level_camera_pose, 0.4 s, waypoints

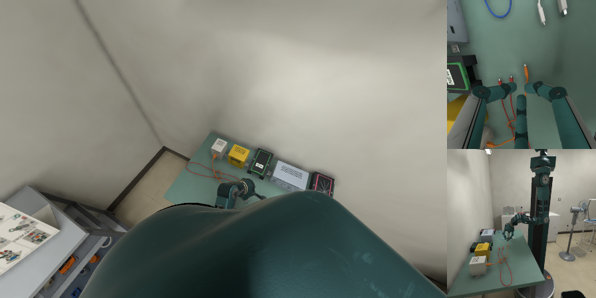R 110 770 230, 14 98 12, -86 18 -47, 16, tips 0 -18 152, 13 7 151, -13 8 151. Base. Head -38 57. Camera 858, 0 84 54, 100 0 0
R528693307514598512414518453016t500500500i500500500m500500500 B500500500 E500500

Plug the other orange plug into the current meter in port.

R523693309555580522426559469022t500499501i503502501m496502501
